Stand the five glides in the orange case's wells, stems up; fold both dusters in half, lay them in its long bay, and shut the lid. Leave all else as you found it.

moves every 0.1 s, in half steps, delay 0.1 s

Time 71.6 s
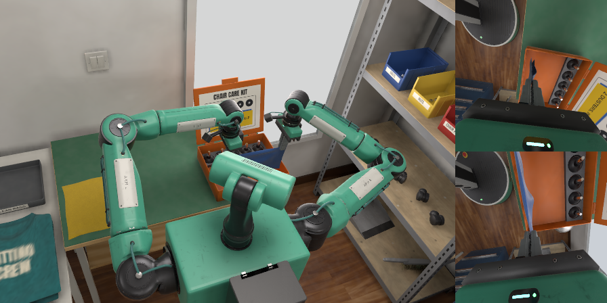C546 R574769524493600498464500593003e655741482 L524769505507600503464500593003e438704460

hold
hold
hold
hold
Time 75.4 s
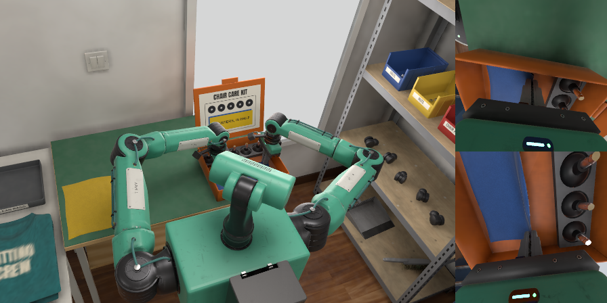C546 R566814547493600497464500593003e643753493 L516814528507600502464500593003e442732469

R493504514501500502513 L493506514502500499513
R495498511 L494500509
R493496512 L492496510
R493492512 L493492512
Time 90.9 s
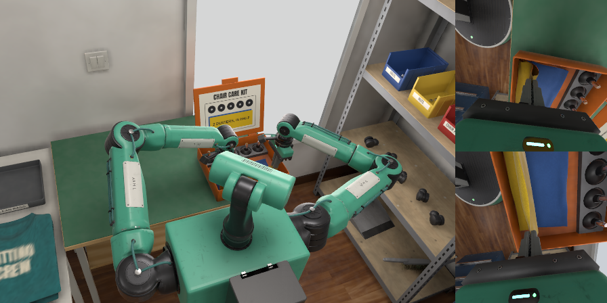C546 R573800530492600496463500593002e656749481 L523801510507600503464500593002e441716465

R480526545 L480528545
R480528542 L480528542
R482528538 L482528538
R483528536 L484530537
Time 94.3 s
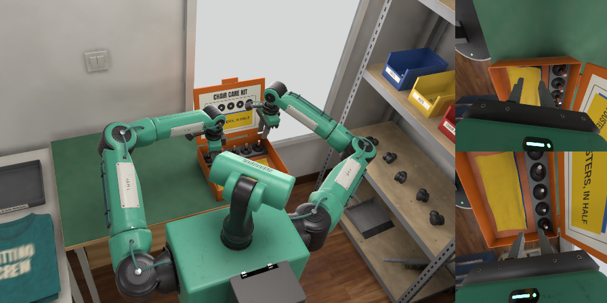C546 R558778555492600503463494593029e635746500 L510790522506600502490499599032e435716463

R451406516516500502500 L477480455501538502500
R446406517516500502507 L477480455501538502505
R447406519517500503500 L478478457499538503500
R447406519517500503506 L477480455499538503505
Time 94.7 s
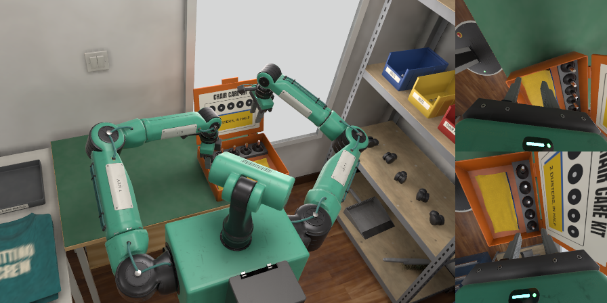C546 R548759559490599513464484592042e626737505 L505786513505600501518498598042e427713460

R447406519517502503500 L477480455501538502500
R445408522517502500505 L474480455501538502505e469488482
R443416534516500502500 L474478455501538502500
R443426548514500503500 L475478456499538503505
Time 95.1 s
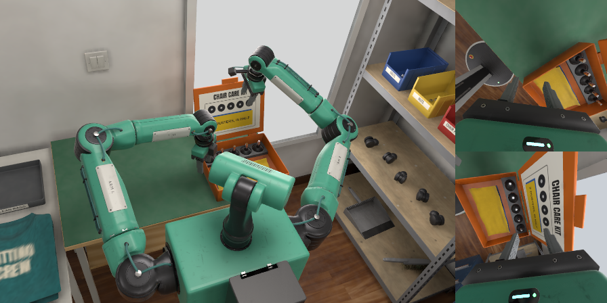C546 R537740563488596524465473590053e615729509 L501782505504600500544498590052e420711456

R448448562510500501500 L478482457499538503500
R453466573507500500500 L477480458502536503505
R464486565 L475480456502536503500
R478496546504500499503e455484504 L477480455499538503505
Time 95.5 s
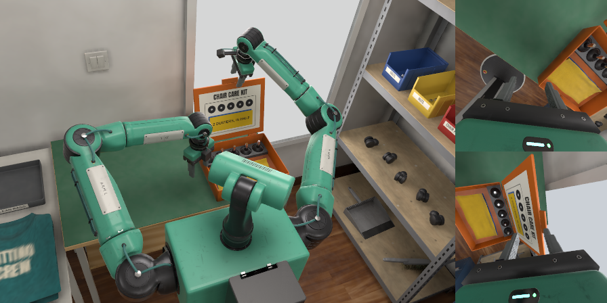C546 R526728576488594530465467588053e599721512 L496778496502600500567498574062e413709451

R490504524e478494503 L477480455499538503500
R498506508 L478480457501536502500
R498508501501500502500 L482482466501528502500
L488490475499520503500
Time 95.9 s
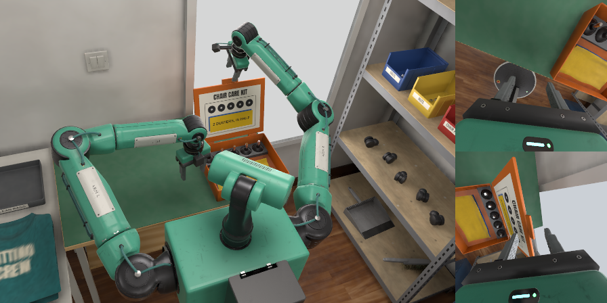C546 R523728583488594532465466587056e593719513 L491774487501600500584499554067e407707447

R499502498 L493494486498510501500
L498498494500504500503
hold
hold
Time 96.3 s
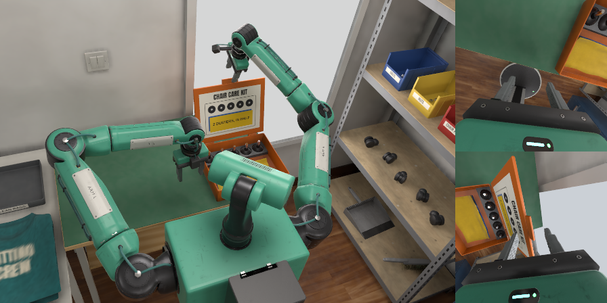C546 R523730583487594532465466587056e594720513 L490773484500600500589500546071e405707445

hold
L498498497
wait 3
R497518502500500500490
R494538509500500500478
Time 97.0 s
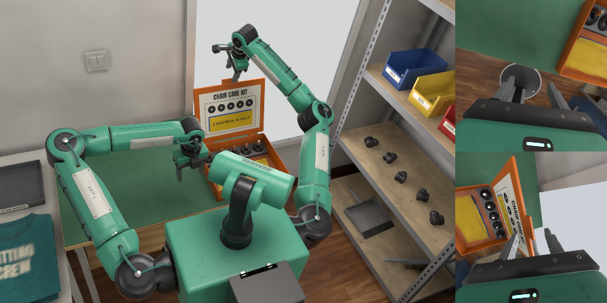C546 R523730583487594532465466587056e594720513 L490773484500600500589500546070e405707445

R496552508
R499548498500500500496
R512522468 L501498497
R524494436497500499500
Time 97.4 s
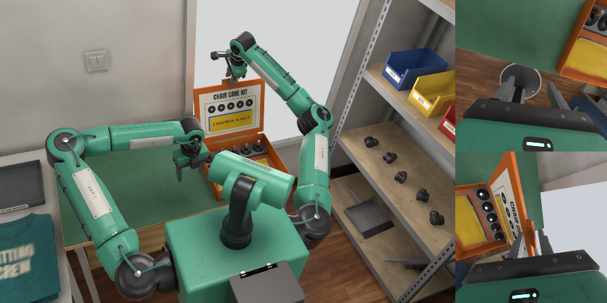C546 R523739585488594532465466587030e595725514 L489773484500600500589500546070e405707445

R531486417496500501500e554504488
R531490414495498503500e558504485
R532496416492496510500
R531502417490494514500
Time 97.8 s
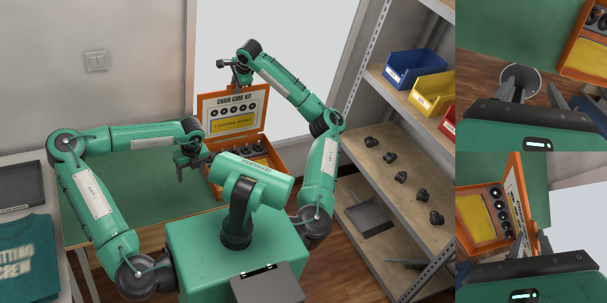C546 R528738570486594530465467588030e607727511 L490773484500600500589500546070e405708445

R531510417488494518500
R530514415488494518500
R531520417488492518500
R528526421488492518500
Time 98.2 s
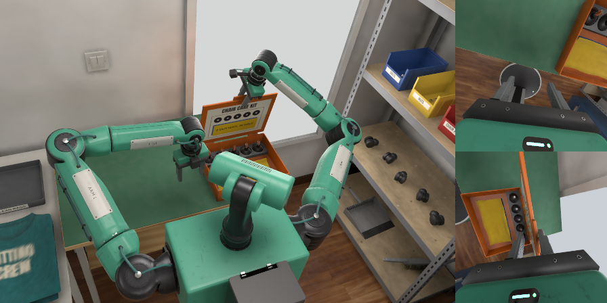C546 R535740554475594523466469589030e622733506 L490773484500600500589500546070e405708445

R527534422489494519500e571530459
R526538424489494519500
R526542427489492519500
R525548433489492519500
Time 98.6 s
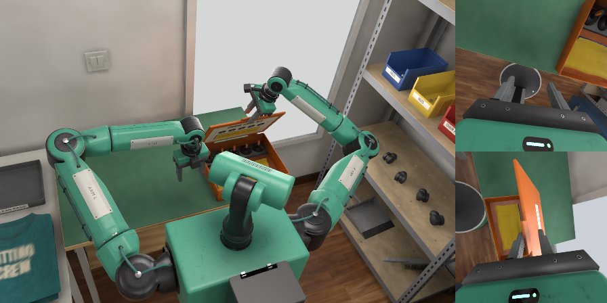C546 R541747538461591515465470589030e638740498 L490773484500600500589500546070e405708445

R524554436492492520500
R522556439496494522504
R518560444497494524500
R517564450497494521505
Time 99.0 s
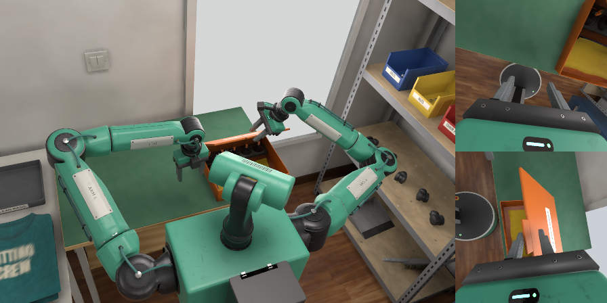C546 R546758525448585509465470589034e653746485 L490773484500600500589500546070e405708445

R516570456500494517500
R513572462502496513505
R510570469506498508500
R509564474508498504500
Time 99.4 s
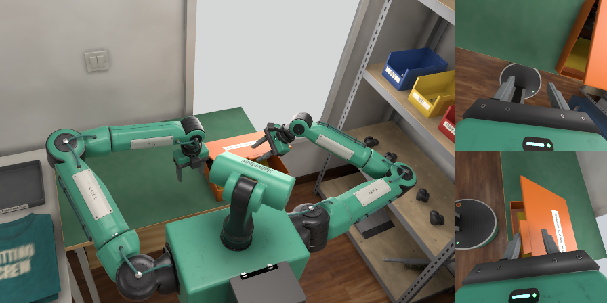C546 R550773516438578506466466588045e664747470 L490773484500600500589500546070e405708445

R507556481507500503500
R505548487507500503505
R503542491509500503500
R503540491509500503500
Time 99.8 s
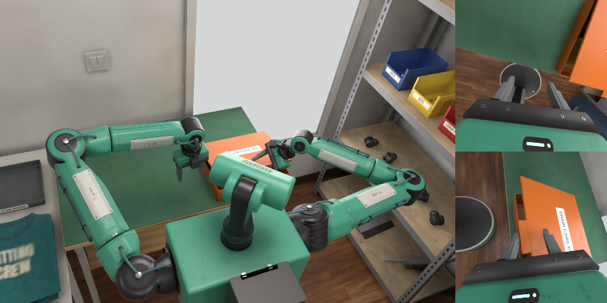C546 R551785512435576509466461586050e668746463 L490773484500600500589500546070e405708445

R500540493508500502500
R499538496508500502505
R501532497507500503500
R501524497507500503500
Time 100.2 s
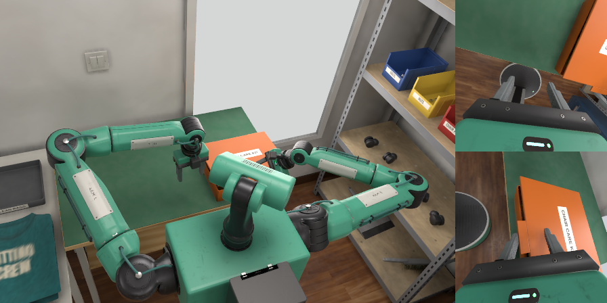C546 R552794511434574514467455583056e670746460 L490773484500600500589500546070e405708445

R499522498506500501500
R497520499506500501504
R498520501
R499520498503500501500
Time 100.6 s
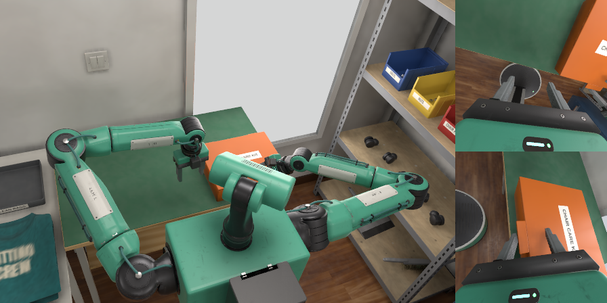C546 R552800511433572517468451581059e670746459 L490773484500600500589500546070e405708445

hold
R498502497
hold
hold
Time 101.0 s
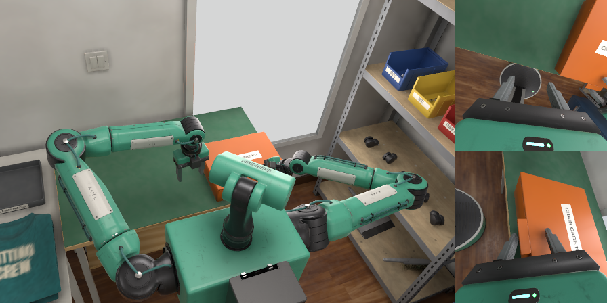C546 R552802511432572518468450581059e670746460 L490773484500600500589500546070e405708445

R516482494
R532460490
R548438489496502493500
R555424492491502487507
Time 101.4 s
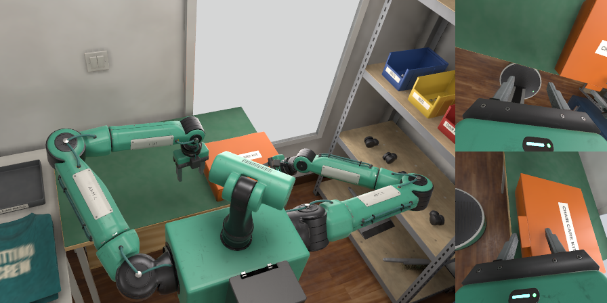C546 R556798510433572518468451581059e672743456 L490773484500600500589500546070e405708445

R547426502485504478500
R537436511482504473506
R528442517480506470500
R524444518479506468505
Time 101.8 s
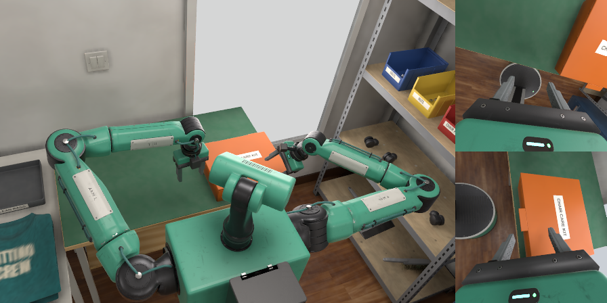C546 R566783511446583511464465586072e673740452 L490773484500600500589500546070e405708445

R520448515480506470500
R519450514481506472500e464518572
R515460512484506477500e466506561
R511468509488504482500e470504549
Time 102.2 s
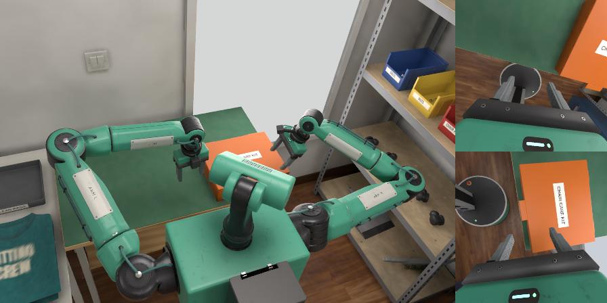C546 R571773515464593501463485592077e667745465 L490773484500600500589500546070e405708445

R505482504e480506531
R502492499498500497503
hold
hold
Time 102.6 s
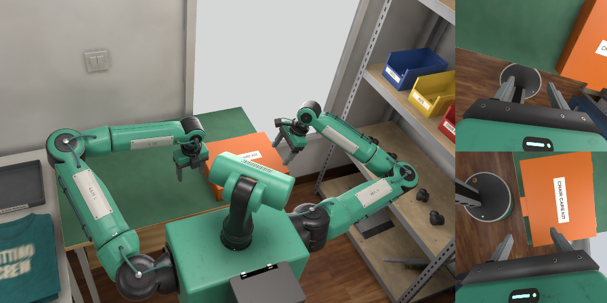C546 R572770516469595497463491593080e664746471 L490773484500600500589500546070e405708445

hold
hold
hold
hold
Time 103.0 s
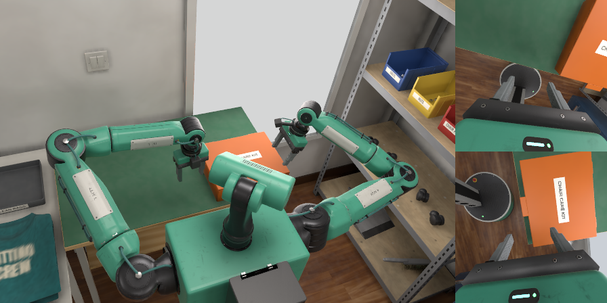C546 R572770516469595497463491593080e664746471 L490773484500600500589500546070e405708445

hold
hold
hold
hold
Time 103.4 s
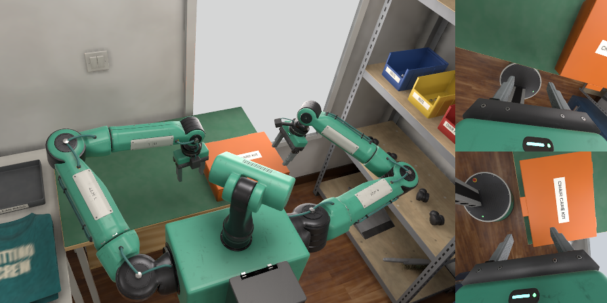C546 R572770516469595497463491593080e664746471 L490773484500600500589500546070e405708445

done
